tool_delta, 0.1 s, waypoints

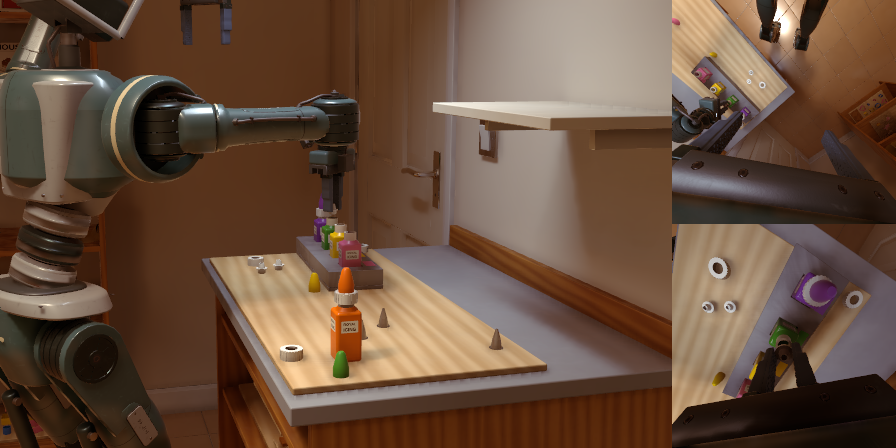R -7 314 1940, 0 100 1, 57 -1 82, 23. L -280 -39 1989, 0 100 0, -77 0 64, 110. Base. Camera 1320, 0 18 98, 100 0 0

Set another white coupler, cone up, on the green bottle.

R501499507501499500495 L500500500 B499500500
